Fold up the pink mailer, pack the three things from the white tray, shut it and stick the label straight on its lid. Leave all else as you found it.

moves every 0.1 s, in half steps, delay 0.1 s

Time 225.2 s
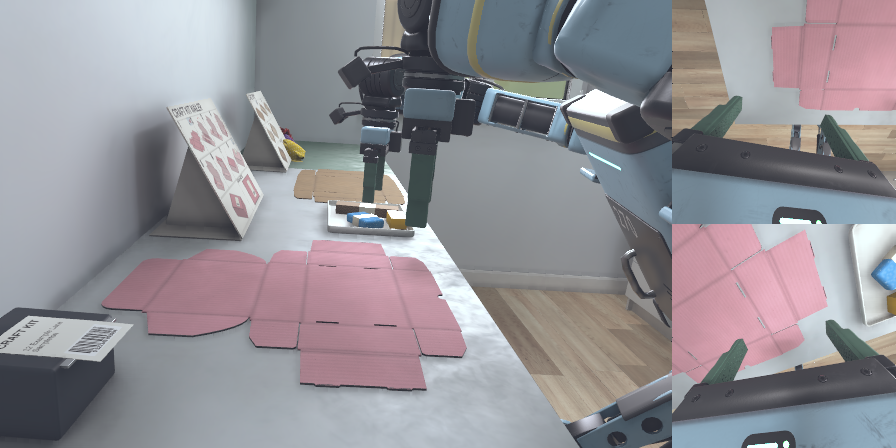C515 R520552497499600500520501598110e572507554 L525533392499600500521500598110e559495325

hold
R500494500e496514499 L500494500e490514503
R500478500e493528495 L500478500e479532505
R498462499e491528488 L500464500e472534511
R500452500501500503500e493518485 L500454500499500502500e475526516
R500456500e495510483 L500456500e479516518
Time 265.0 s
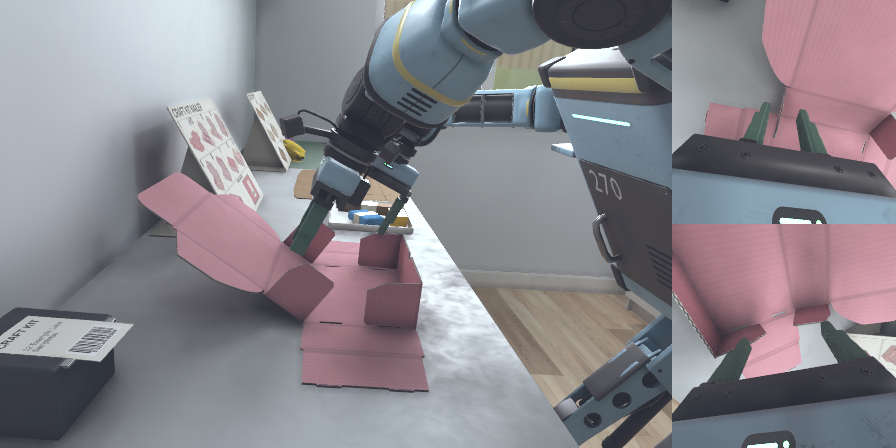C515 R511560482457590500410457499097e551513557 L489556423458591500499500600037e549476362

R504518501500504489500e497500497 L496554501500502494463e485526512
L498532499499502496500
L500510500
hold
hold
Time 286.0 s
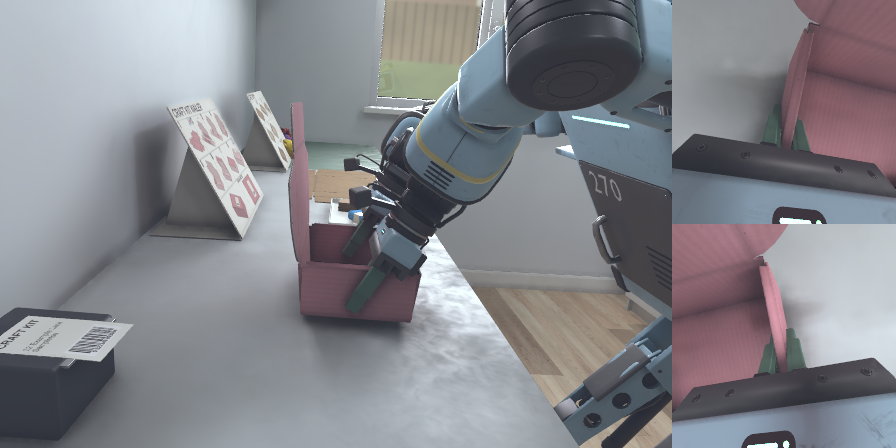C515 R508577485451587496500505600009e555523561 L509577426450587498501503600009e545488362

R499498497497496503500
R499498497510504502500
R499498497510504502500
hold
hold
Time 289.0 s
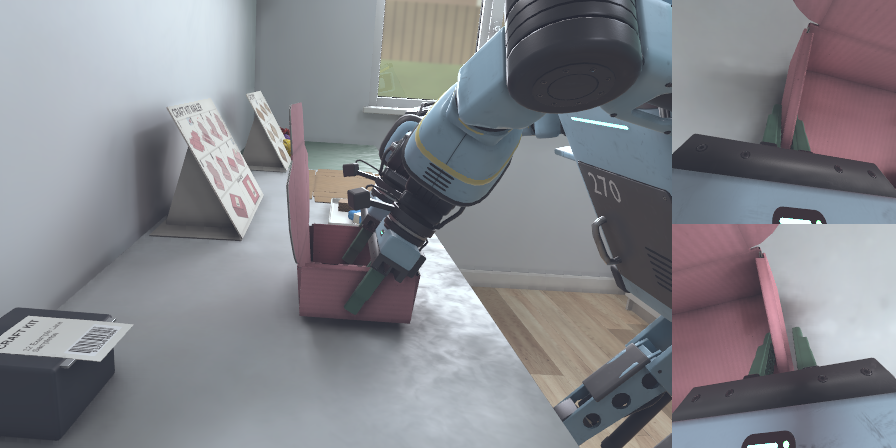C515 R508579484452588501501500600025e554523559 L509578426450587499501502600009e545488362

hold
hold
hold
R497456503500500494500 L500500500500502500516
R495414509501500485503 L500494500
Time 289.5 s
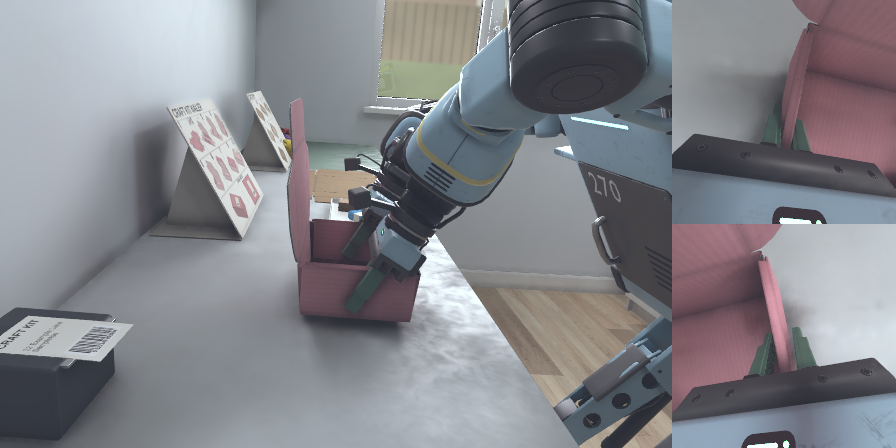C515 R508576484451587501501500600025e554522559 L509577426450587501502500600008e546488361

R500414534500502483500 L496458499500500494500e511462500
R508438567500504483504e530456545 L497422497499500485500e523436489
R514466601500504483500e556470569 L509414476498498482500
R518488626500506483500e576484583 L525432443497496480500
R518502655502510484494e594490592 L544466397493494478500e549488407
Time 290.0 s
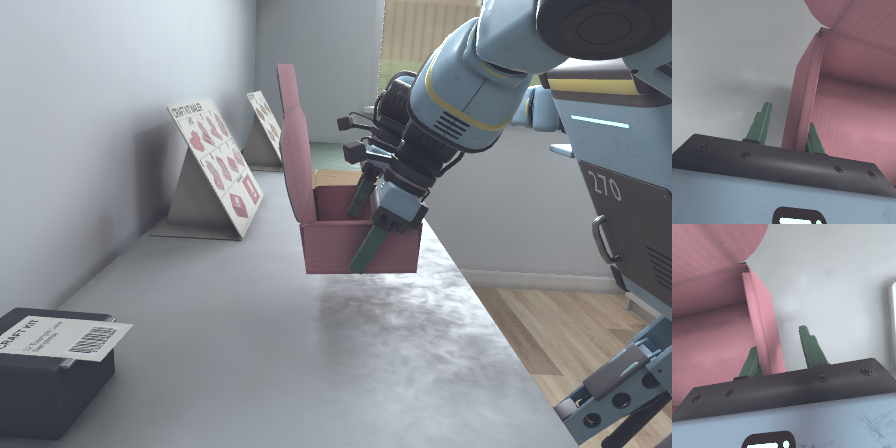C515 R511559495464593498501502600046e558511567 L511560428459591504503497600037e550477359

R498504493500498500500 L498504499502502501494
L496500494
hold
hold
hold
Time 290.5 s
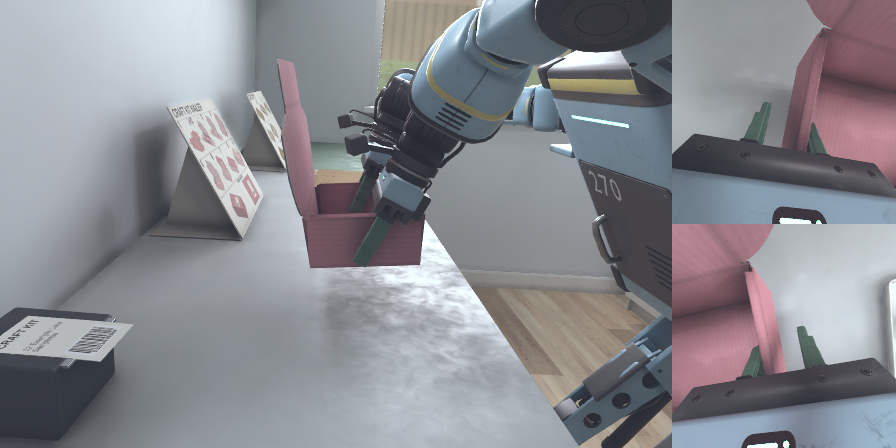C515 R511558494465594499501502600037e558511567 L511560429459591503503499600036e550476360

hold
R500504506500500500494 L500502494502500501494
L500500494
hold
R498502510
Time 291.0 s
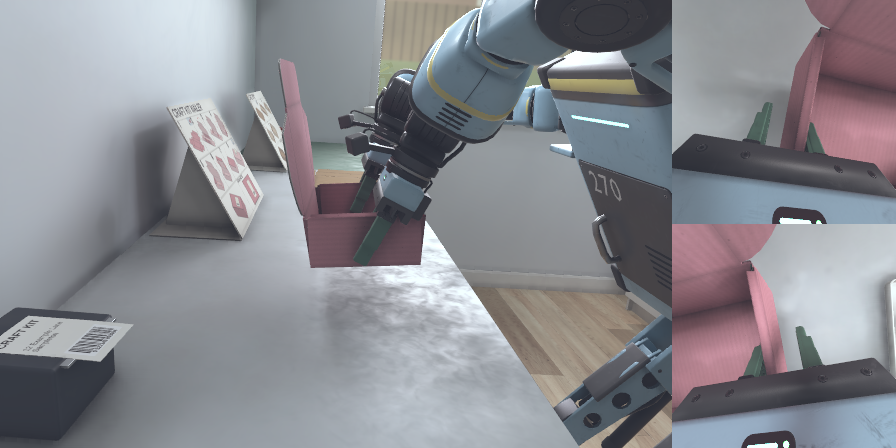C515 R511558494465593499501502600033e558511567 L511560429459591503503498600033e550476360

R491506507499500502500 L490508488
R472516501499498504500 L475516480501500503500
R459524496500498506500 L462524476502498507500
R453528494500498506500 L458528474502498507500
R453528494500498506500e490510486 L459528472502498507500
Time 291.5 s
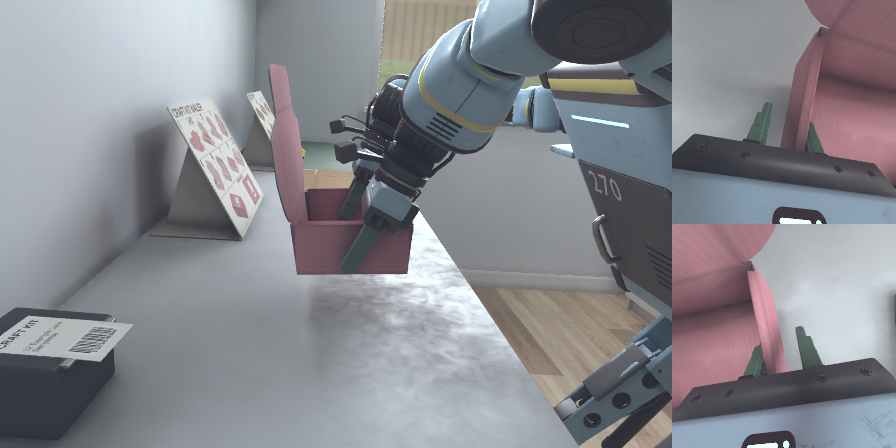C515 R505562492461592498500502600033e556513565 L506563427456590503502498600032e549478360

R455526494499498508500e489506483 L458528474501498509500
R455526494501498509500 L458528474501498509500
R457530495500498506500 L460530475502498507500
R459532496500498506500 L462532476502498507500e497522490
R463534497500498506500 L468536478502498507500e496526492
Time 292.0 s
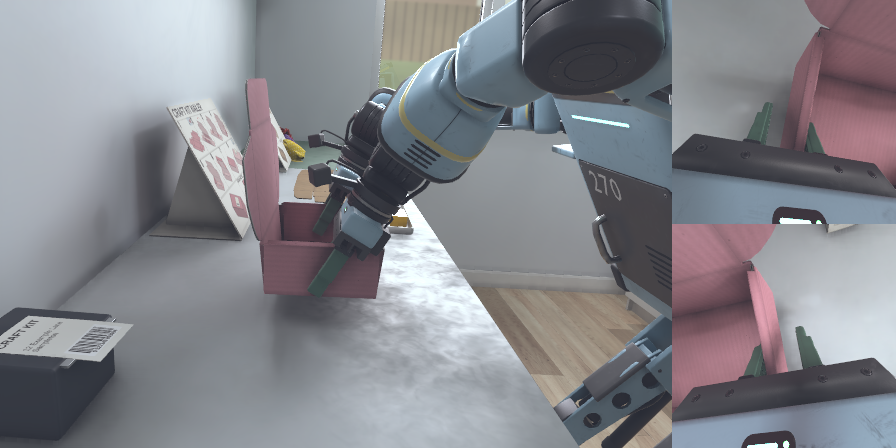C515 R493569487456590498498501600033e552516559 L495570423450587502500498600032e547484359

R470536500500498506500 L475536480502498505500e495544483
R480536501 L483534483e497546480
R485528505 L486530484501500503500
R497532509 L498532489
R498520510499500502523 L497518490501500503524
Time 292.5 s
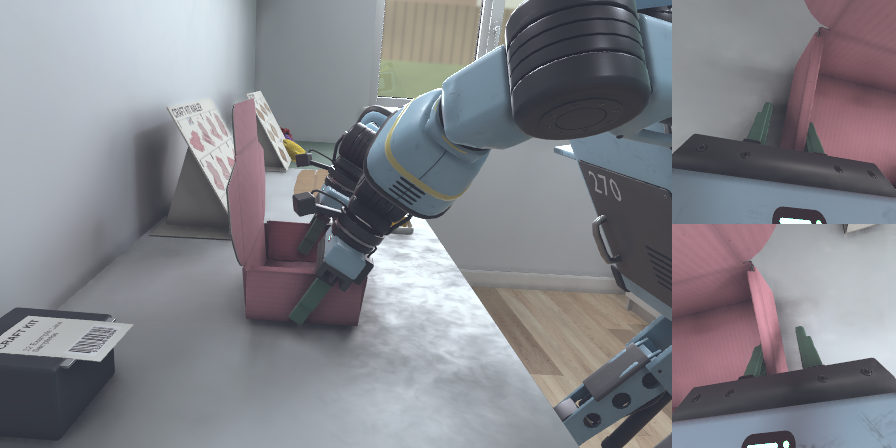C515 R487577485453588497497501600033e550521554 L490579421448585502500497600032e546493358

L500516489
R501514509
hold
hold
hold
hold
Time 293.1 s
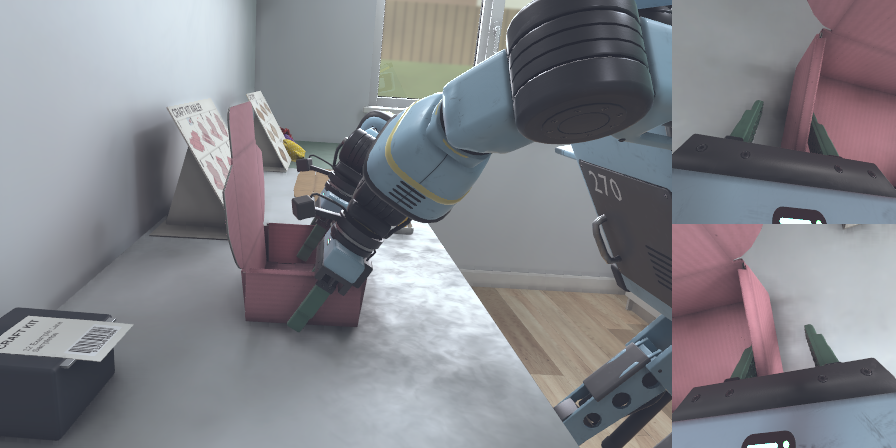C515 R487579486452588497497502600056e551522555 L490580420448585503499496600056e546494357

hold
R490492486501502503478
R481486476502506505460
R485488482503504503460
R494496494502502501464
R497498501
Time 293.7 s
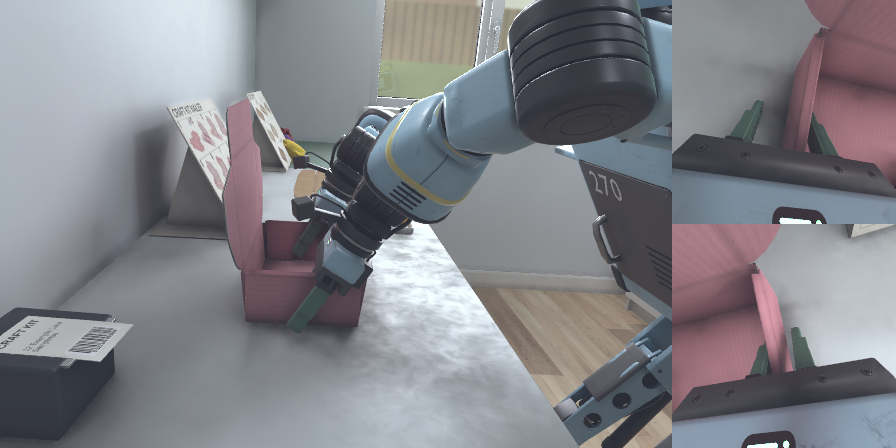C515 R485577482451587499499500600016e549522551 L490580420448585503499496600056e546494357

hold
hold
L499512496497500501481
L494508500496500501500
L487504506494502498465
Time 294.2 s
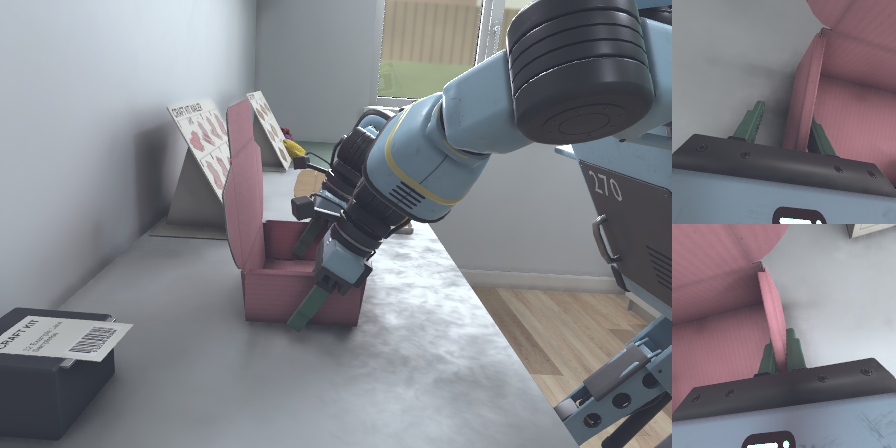C515 R485577483450587501499499600008e548522550 L489580421449586503499497600039e546494358

L484500509
L483498505494498500474
L489498500
L493500495497498501500
L496500492506502502500
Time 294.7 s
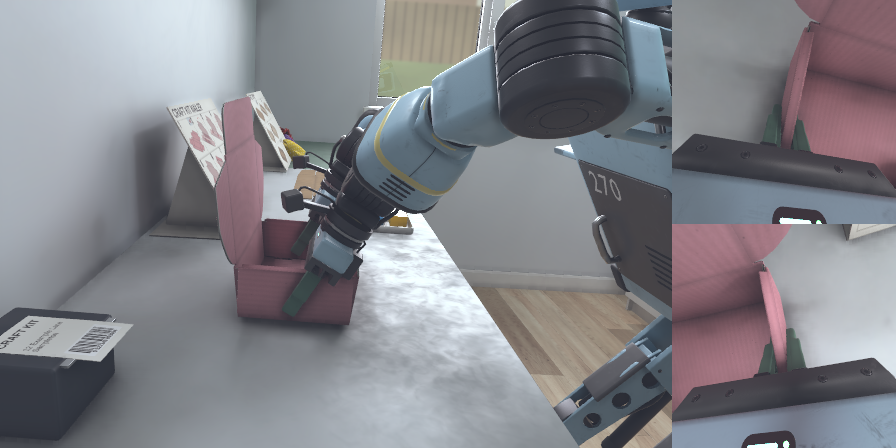C515 R485577483450586501501499600008e548522550 L487579424450587502501499600009e544494362

L496498492515506501500
L496496492517508500500
L497496497519508500500
L499496497506502502500
L499496497493494502500
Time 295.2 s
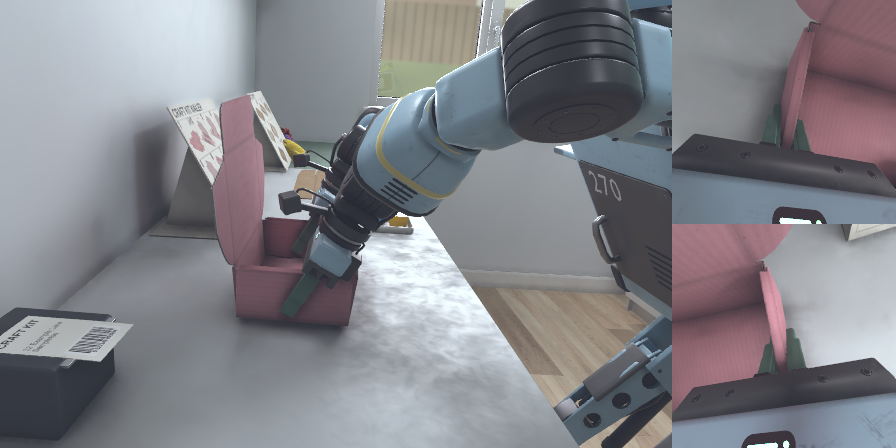C515 R485576482450586503502498600009e548521549 L487579423450587506503495600009e545494359

L497496497493494502500
hold
hold
hold
L496510492499496502506
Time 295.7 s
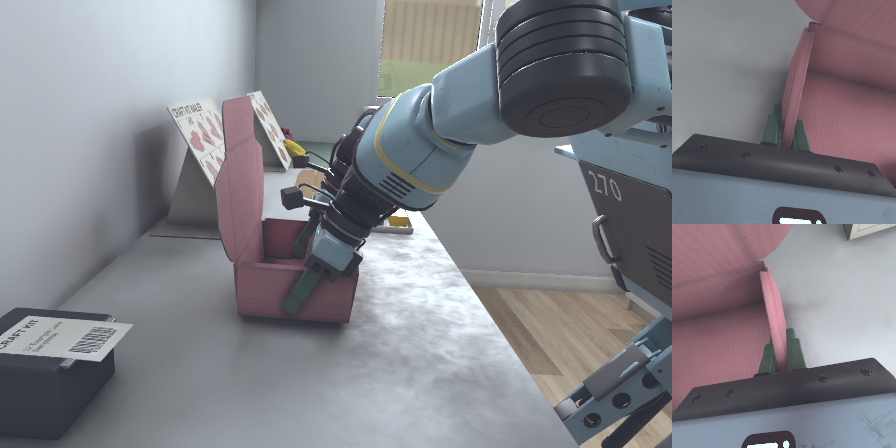C515 R485577482450586501501500600008e548522550 L487578423450587501501499600008e544494362

L498520493
L497528490
L495528490
L498538489
L498546489
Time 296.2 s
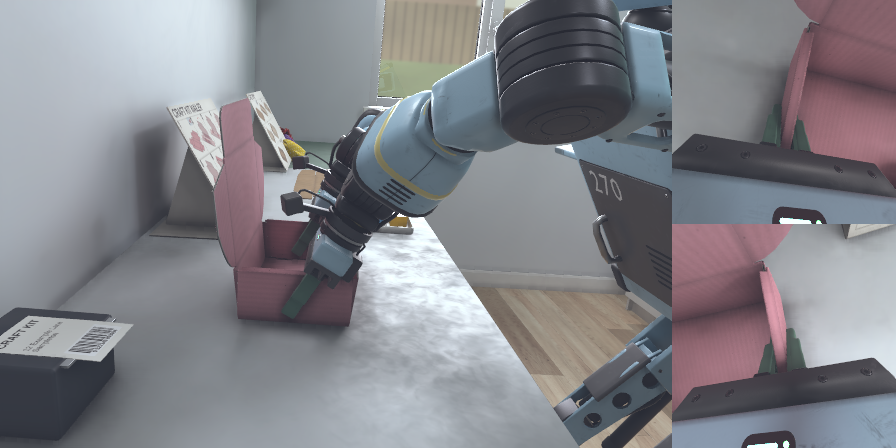C515 R485577483451587503501498600009e548522550 L487580424450586503502498600009e544495362

L498546489
L498546489494496500515
hold
hold
hold
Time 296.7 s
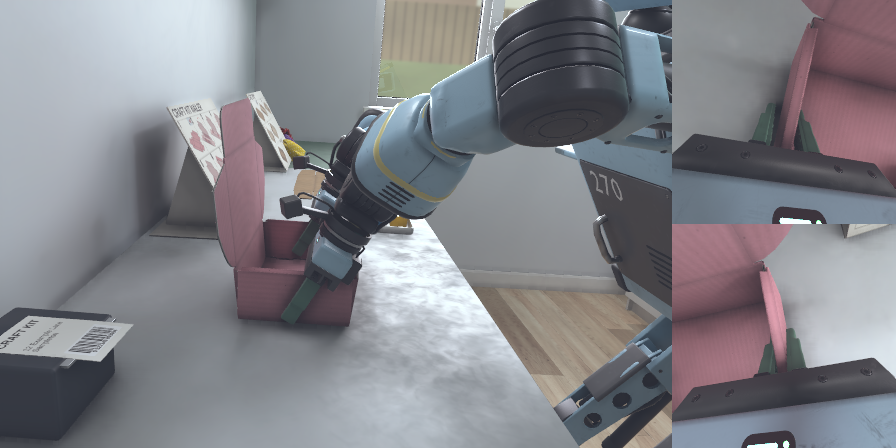C515 R485578483451587503502498600009e548522550 L487581424451587502501499600024e544496362

L495538490
L494536487494496506500
L495536483489492507500
L495536485
hold
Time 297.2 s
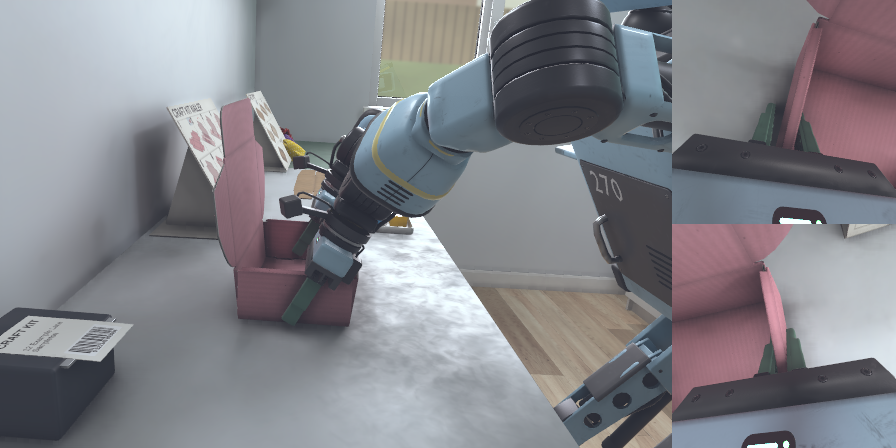C515 R485578483451587503502498600009e548522550 L487581423452588497498502600024e544496364

L495536490495498507500
hold
L495534492498498506506
L494520494500500506500e499504504
L494504494500502506505e501498498
L492488497502502507500e504494489
L494478500504502506500e505490485
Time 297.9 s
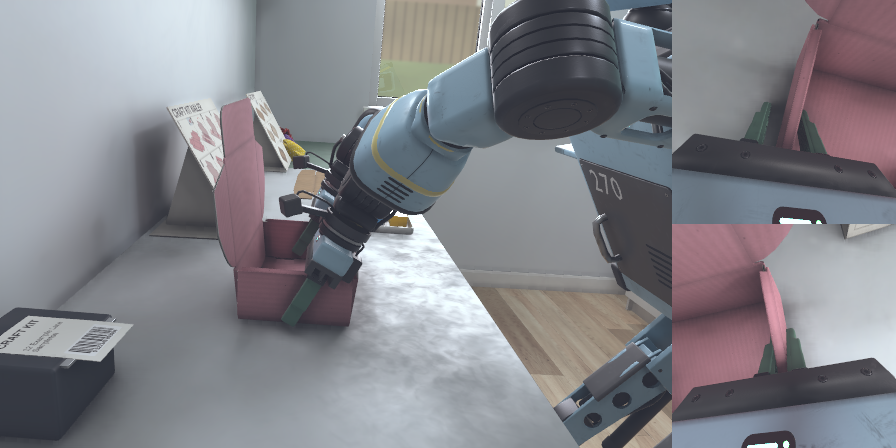C515 R485577483451587503501498600009e548522550 L487580423452588498499502600036e544494364

L497480501504502506500e503486491
Le501494496
hold
hold
hold
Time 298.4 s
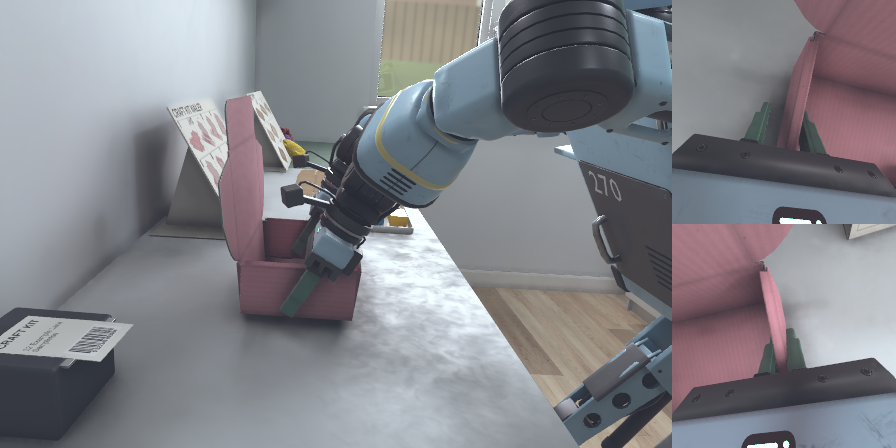C515 R485577483450587500500500600008e549522551 L487577423450586500500499600036e545492362

L500500500
hold
L500498500
hold
hold
hold
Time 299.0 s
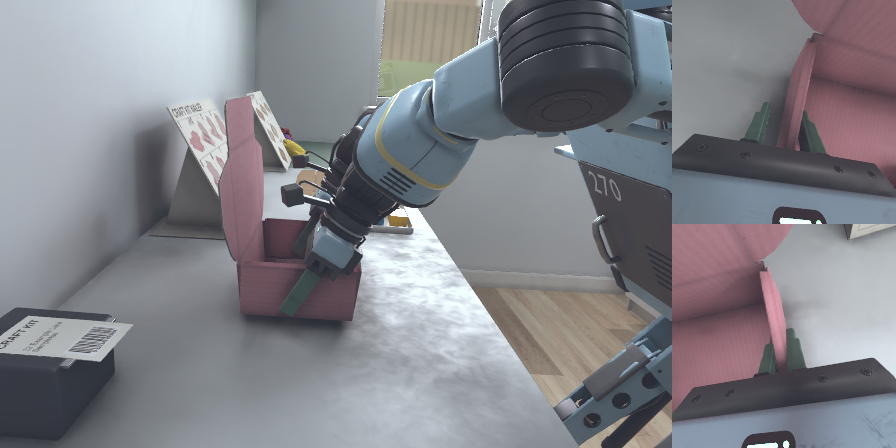C515 R485577483450587500500500600008e549522551 L487577423450586500500500600036e545492362

R500500500500500500510
R500500500500500500505
hold
hold
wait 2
R493500502500502517497 L492500499499502515492
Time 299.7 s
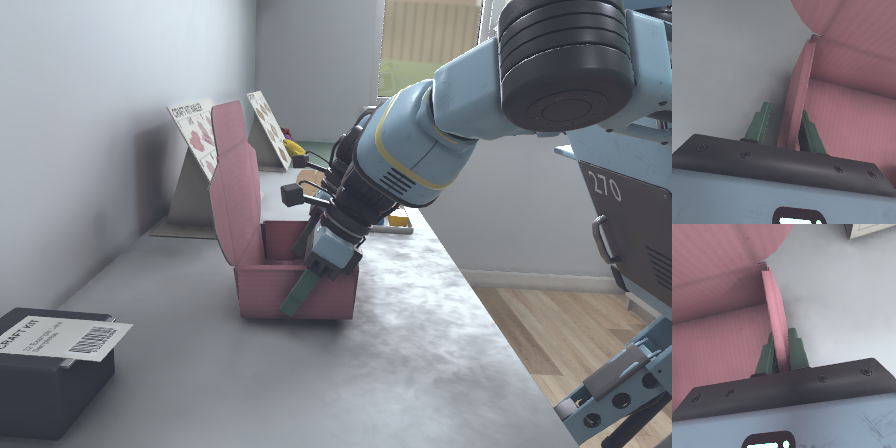C515 R485577483450587500500500600014e549522551 L487577423450586500500500600036e545492362

R486502503500502530500 L485500501499504527500
R490510503501502522497 L489500500501502520500
R496516501e501506498 L496498501502500507500
R498526499e499506496 L498500499499500502500
R500534500
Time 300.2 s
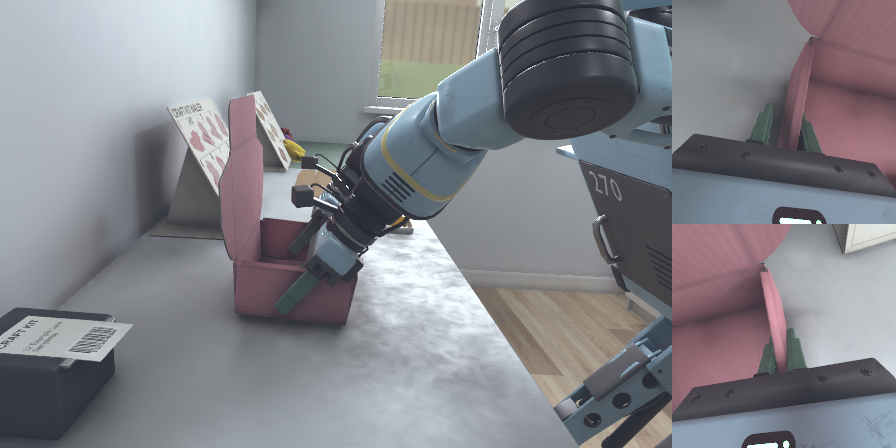C515 R483577483439579500501500600009e550524552 L485576423439579501501499600028e545494361

R500540500
R502544501
R504542501502500507504
L497502501
R504540501502500505497
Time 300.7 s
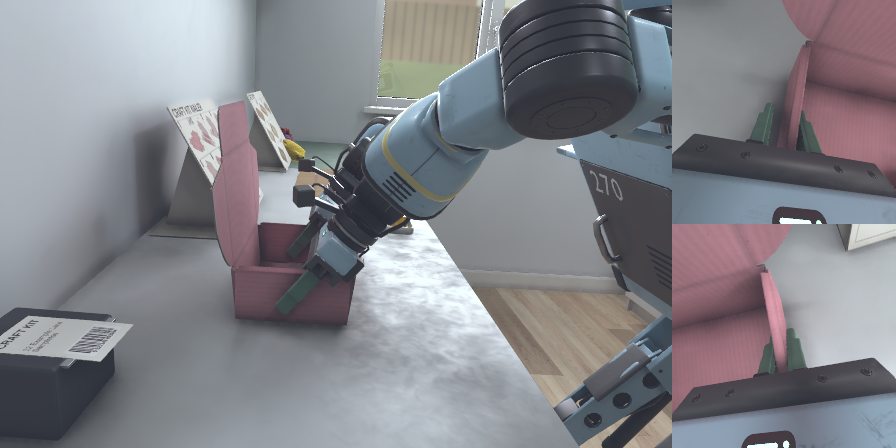C515 R483579483440580500501501600013e550524552 L485577423438579501501500600028e545494361

hold
hold
hold
hold
hold
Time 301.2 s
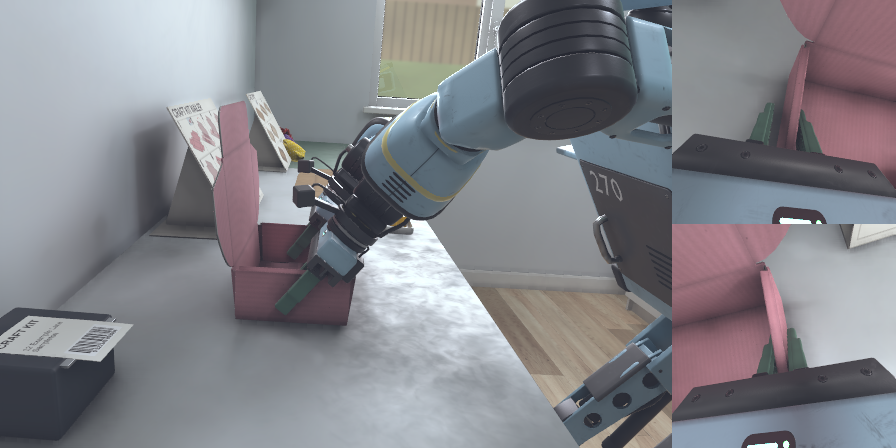C515 R483579483441581499500501600011e550524552 L485577423438579501501500600028e545494361

hold
L496502501
hold
L496502499
L496502499
hold
R501538503504502508505
R502536505508502507500
R501534509514500507506
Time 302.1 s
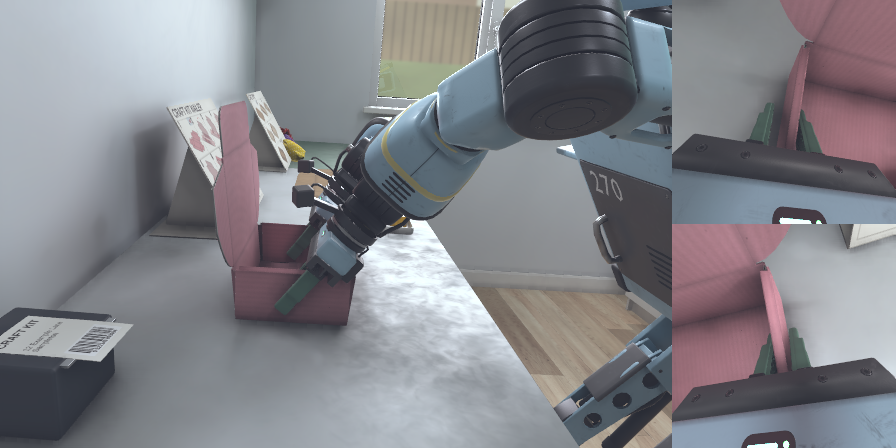C515 R483579483441581501501499600016e549524551 L485577423438579501501500600028e545494361

R501532509516500508500
R500530511516502508507
R502530511516500508500
R502528511516500508506
R502528511517500506500
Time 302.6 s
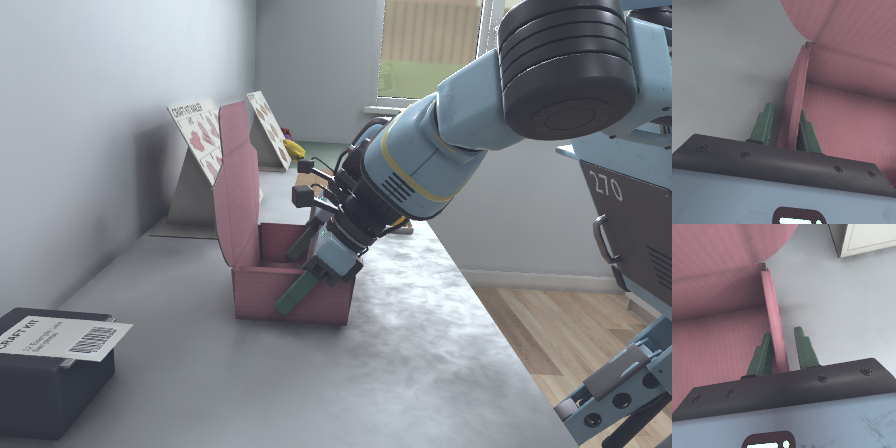C515 R483579485441580511500487599035e548523548 L484577423438579501501500600028e545494361

R502528511517500506507
R500528511518500509500
R500528511516500508500
R501530509511500506500e497506490
hold
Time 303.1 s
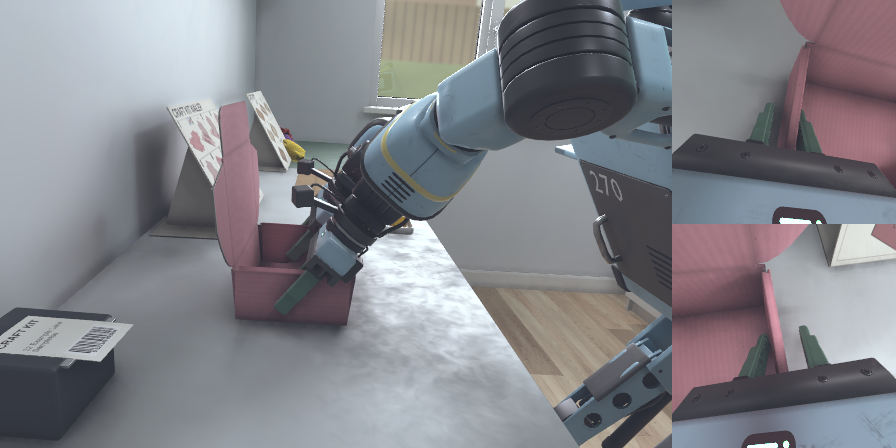C515 R483578486441578519500476597042e546522546 L484577423438579501501500600028e545494361

hold
L497502501500500500472
hold
hold
hold
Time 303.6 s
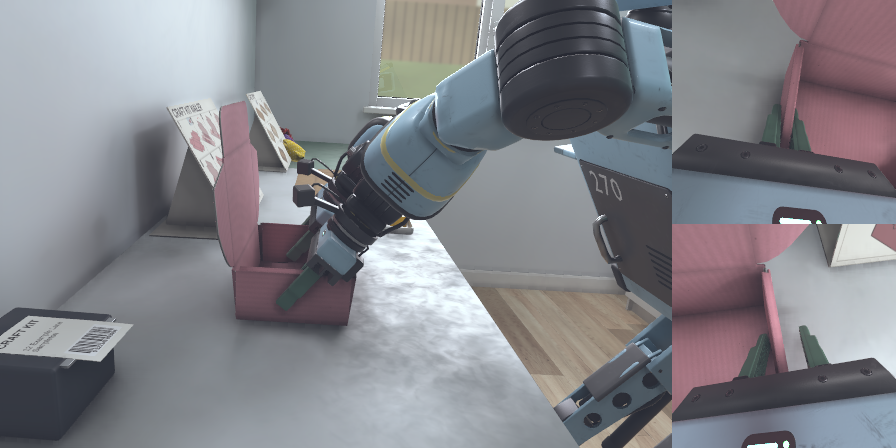C515 R483578486441578519500476597042e546521545 L485577424438579501501500600009e544494362

R502530507
R502522507
R502512507504500506497
R502502507
R500496506
R498496506
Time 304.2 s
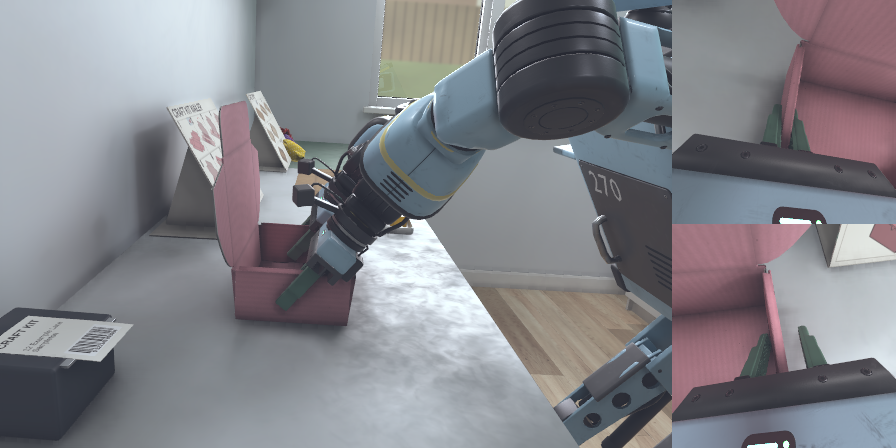C515 R483577486440578520500475597040e546521545 L484577424438579501502500600008e544494362

R497498508502500505500 L499502491
R499500508
hold
hold
hold
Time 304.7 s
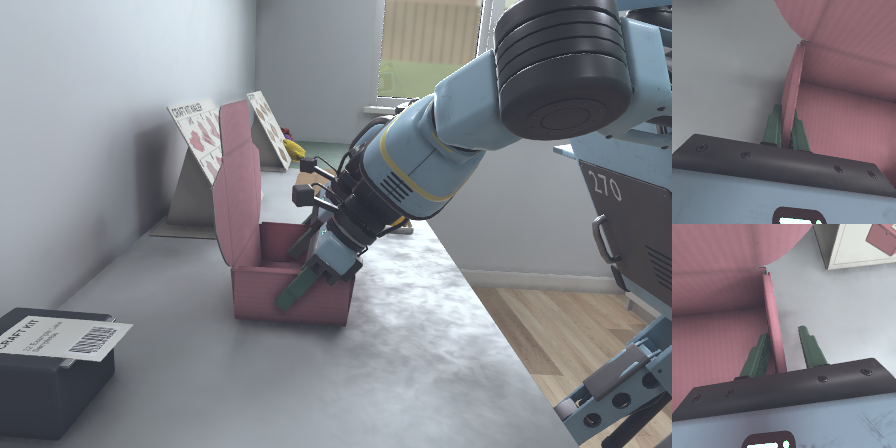C515 R483577486439577520500475597040e546521545 L484577424438578501502500600008e544494362

R497512508
R497522508
R499528508
R499536508
R501538509
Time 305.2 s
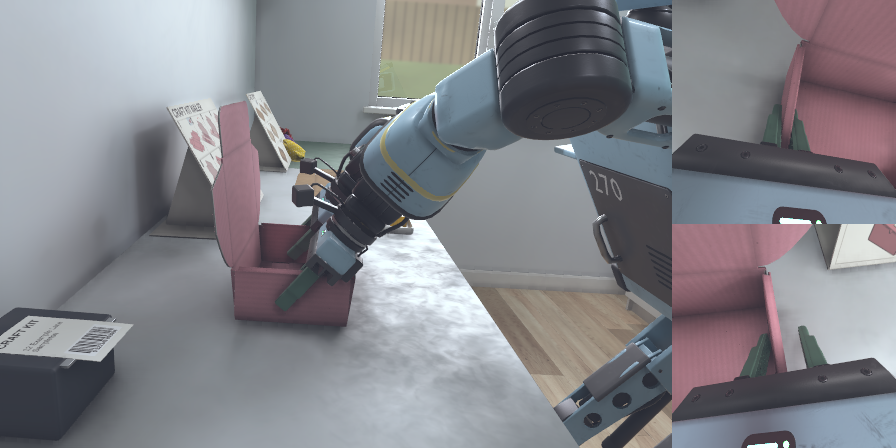C515 R483577486439577519500476597040e546522546 L484577424438579501501500600008e544494362

hold
hold
hold
hold
R499532508505502504503
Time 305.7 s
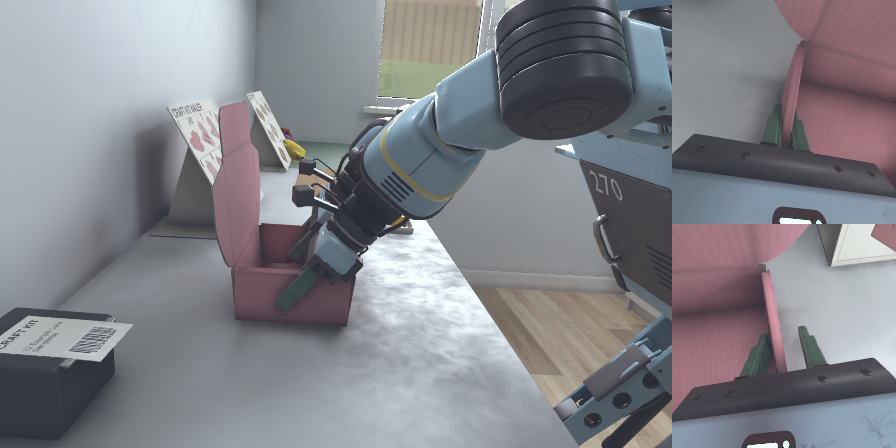C515 R483578486440578519500476597040e546522546 L484577424438579500501500600008e544494362

hold
R497532508504500506503
R497532508504500506500
R497532508504500506504
hold
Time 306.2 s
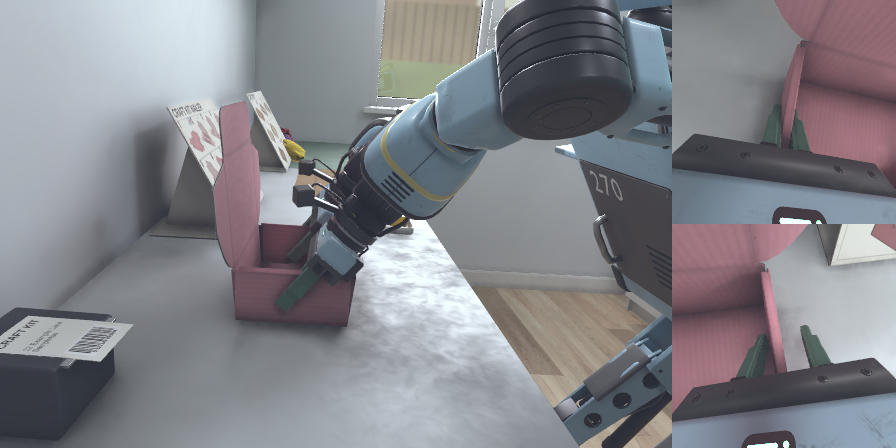C515 R483578486441578519500476597050e546522545 L485577423438579500501500600008e544494362

hold
hold
R497534508
R497538508
hold
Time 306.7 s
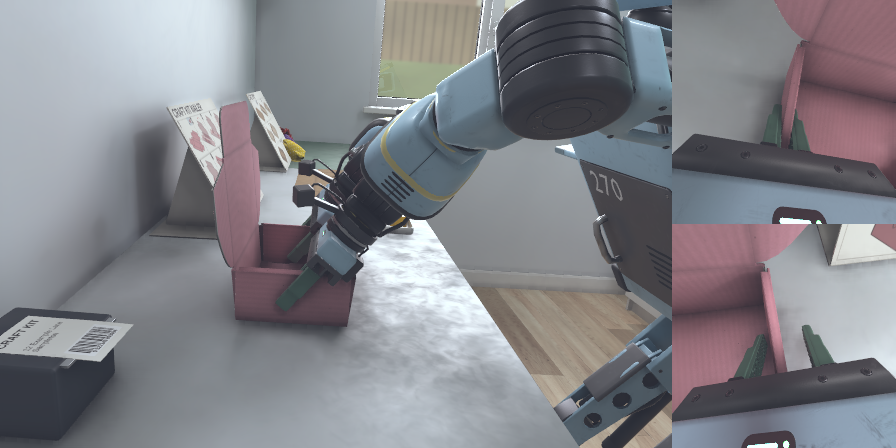C515 R483578486441578519500476597050e546522545 L485577423438579500501500600008e544494362

hold
R497524508
R497512508e500500500 L495502496
R495498507
R496490505
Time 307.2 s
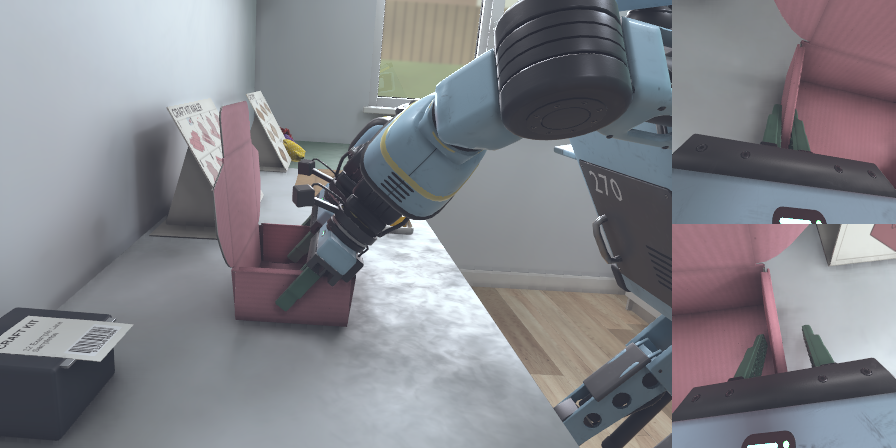C515 R483578486441578520500475597050e546521545 L484577424438579500501500600008e544494362

R496492505
R497496501
L499502497
hold
R500502500497500501490
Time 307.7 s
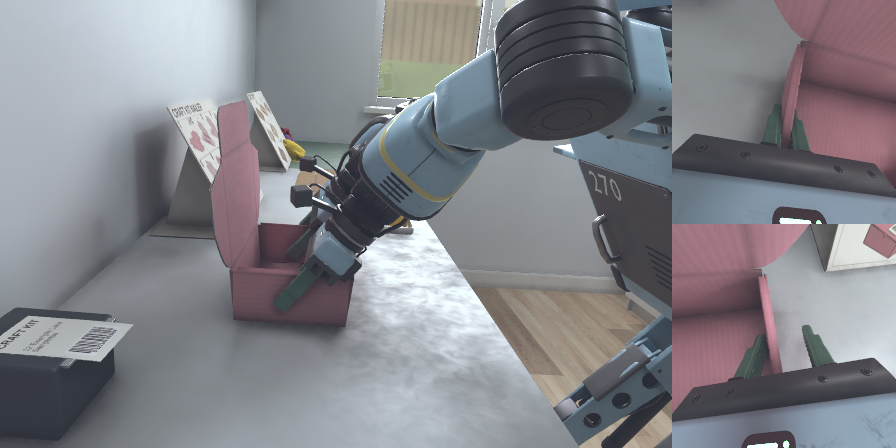C515 R483576487439576520501475597050e546521546 L484577423438579501502500600008e544494362

R499502496487500502500
R499502491474500501483
R500502489468502501500
R500502489468502501500
R499502491480500501500
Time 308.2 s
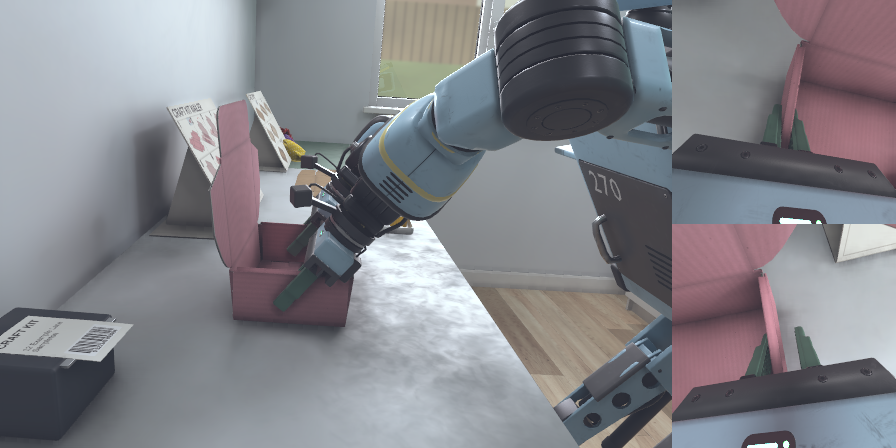C515 R483576484438579505501494600030e549523550 L484577423438579501502500600008e544494361

hold
hold
R501500498
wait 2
R500512500e500498500
R500522500 L500502500500500500510
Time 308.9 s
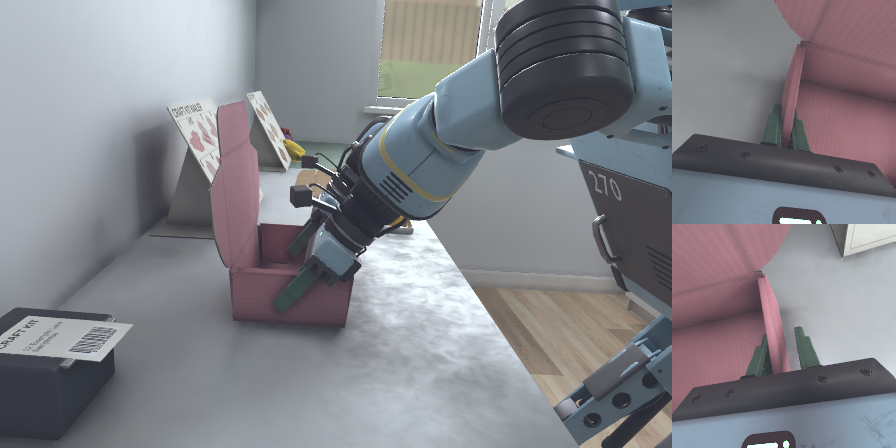C515 R483577483438579501501500600030e550524552 L484577423438579501501500600008e544494362

R500518500 L501504498494500500506
L500504494485500499516
R499514502500500500500 L497500490479500499500
R499514502 L498500489477500500518
L498498489474500501500e494504523
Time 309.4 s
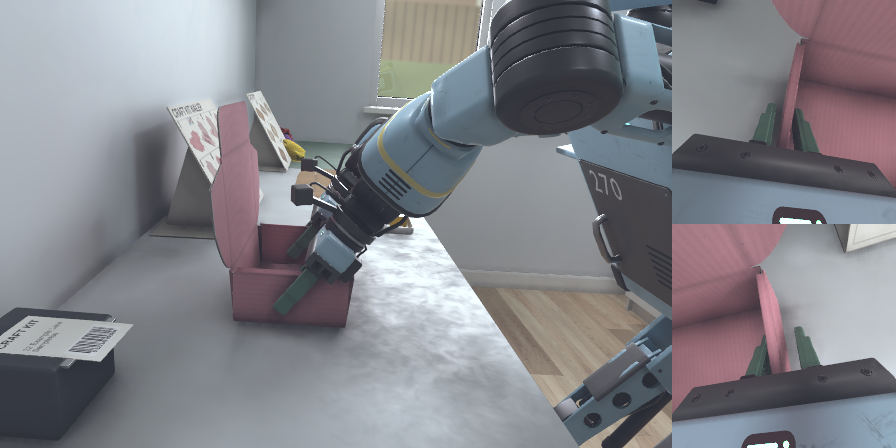C515 R483578483439579500501501600030e550524552 L484577422439579493501510600024e544493365

L498500489476500502496e494516517
L498510493485500501500
L496522494
R499504502 L496534492
R499498502 L496540492
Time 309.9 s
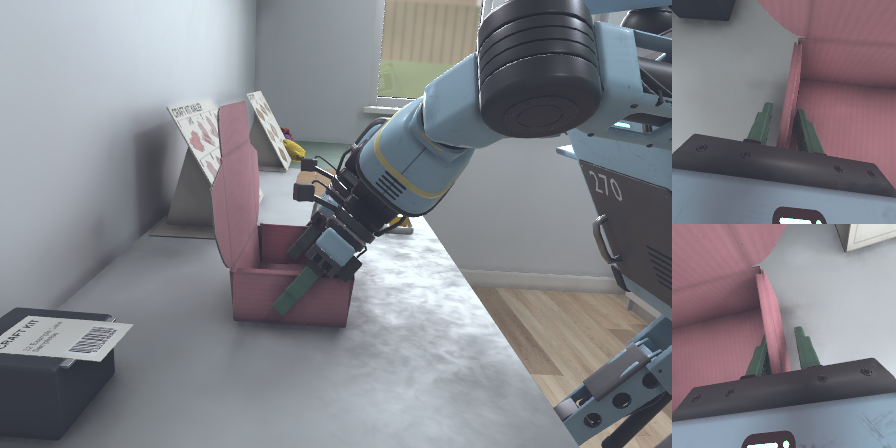C515 R483578483439579500501501600030e550524552 L484578420438576481502525597031e542495370

R497498501 L497540490
R496500501
hold
hold
hold
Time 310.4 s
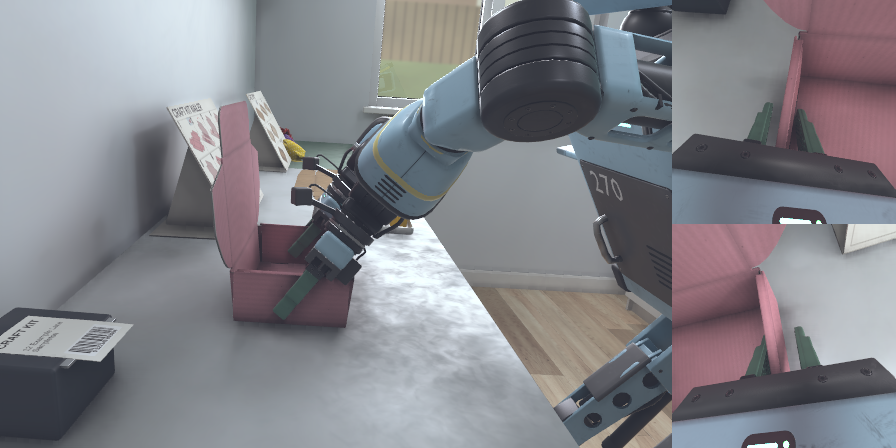C515 R483577483438579500501500600030e550524552 L485579420440578482502525597031e542496370

hold
R494502498 L495532492
R492504499
R492504499
R494504498
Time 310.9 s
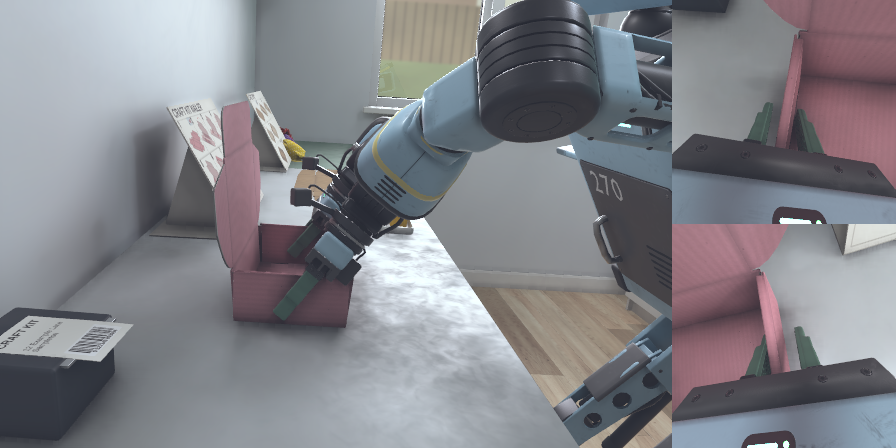C515 R483577483438579500501500600030e550524552 L485579420440578481502525597031e542496370

hold
hold
R496502501513500498505 L495526492498500506509
R496500505528500499519 L495520492
R495500507532500499500 L494514494
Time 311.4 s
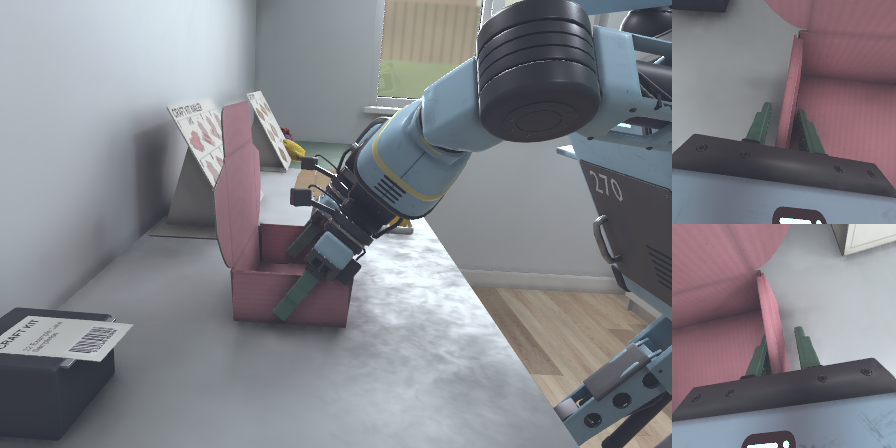C515 R483577484438579503501496600031e549524551 L485579420441578481502525597040e542496370

R497502509530500500500e482484468 L494510494499500508500
R497512508519500500500 L494510494
R499524504
R499532504
R499538504
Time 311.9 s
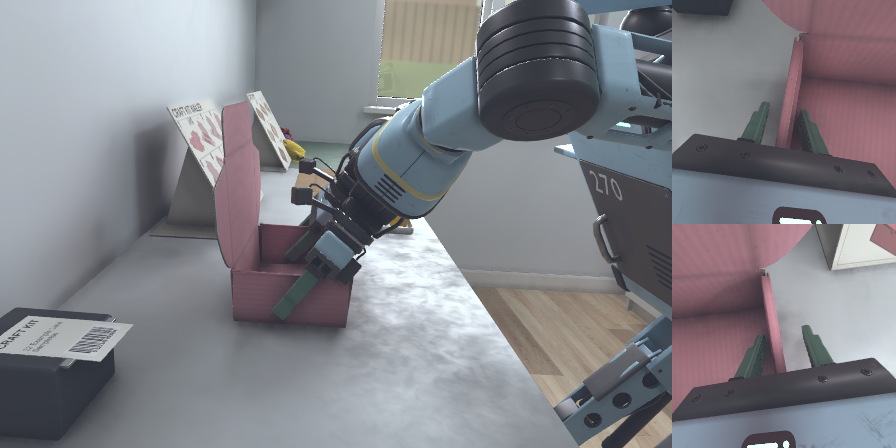C515 R482578485439577519501477597049e546522545 L484578420439577481501526597040e542495370

R499538504
hold
R498534506
hold
hold
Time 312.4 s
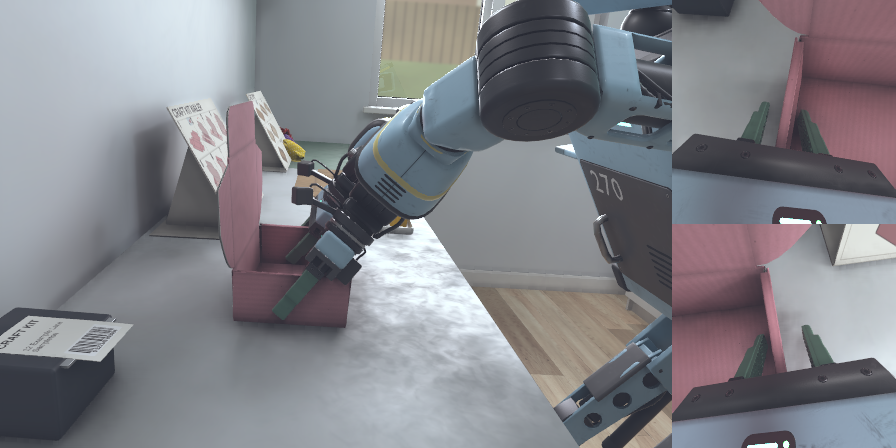C515 R483579485440578518500478597049e546522545 L484578420439577480501526597040e542495370

R496512505 L497502497503502503503
R497492503498500506496 L496490501508502503500
R496484499488502504500 L498484506517500500500
R501482492478502501491 L502482511527500495497
R505484487472500496500e512496526 L506486513531500492500
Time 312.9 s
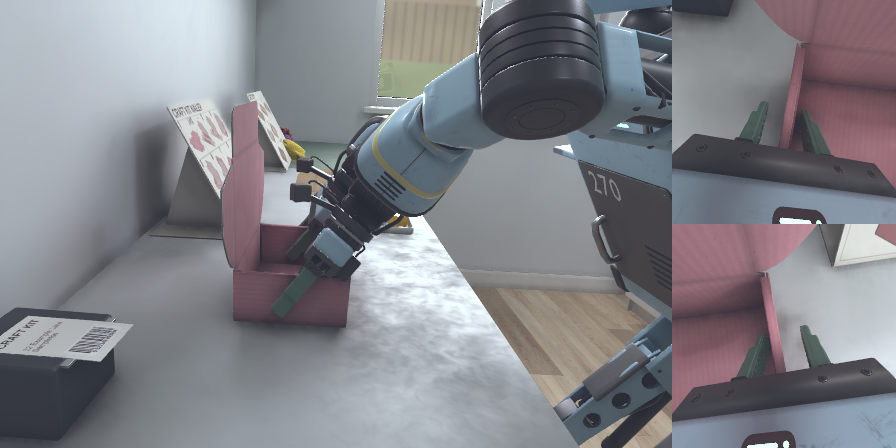C515 R482576484441580514501484599040e547522548 L484576421440579487501517599043e544494365

R505486487470500494500e512496526 L503488514529500491500
R500492494482502496500 L501494509519500494500
R501500498494500498500
hold
hold
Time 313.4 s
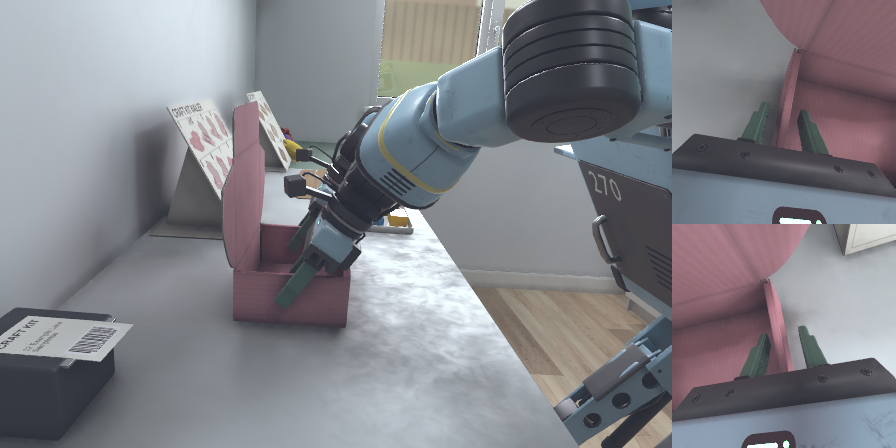C515 R483574482444583500501500600040e549521551 L485574423444583501502500600040e545495359

hold
hold
R504502501 L502502501
hold
L502500501
hold
